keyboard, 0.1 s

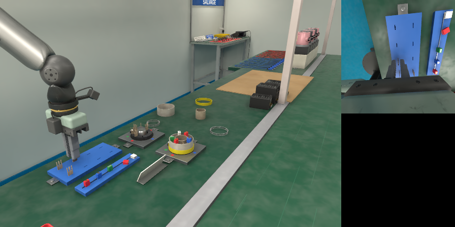R -270 350 590, 0 100 0, 82 0 -58, 12. Base. Camera 386, -1 37 93, 100 1 0

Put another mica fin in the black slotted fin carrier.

> x12
